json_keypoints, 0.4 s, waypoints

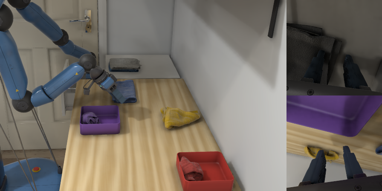R 551 -187 883, 62 -1 -78, -32 91 -26, 37. L 405 576 580, -2 -13 -99, 10 99 -13, 40. Base. Camera 453 -1630 1590, 13 89 -43, 99 -12 3
{"right": {"points": [476.9, -186.3, 977.1, 560.5, -213.1, 890.6, 542.4, -161.4, 875.7]}, "left": {"points": [406.4, 591.4, 698.9, 407.7, 605.5, 575.9, 401.4, 546.2, 583.8]}, "base": [0.0, 0.0, 0.000]}

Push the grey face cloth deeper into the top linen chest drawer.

{"right": {"points": [477.1, -186.0, 977.1, 560.7, -212.7, 890.5, 542.6, -161.1, 875.6]}, "left": {"points": [406.1, 588.7, 698.1, 406.9, 598.5, 575.9, 401.6, 548.9, 582.2]}, "base": [-0.1, 0.0, 0.001]}
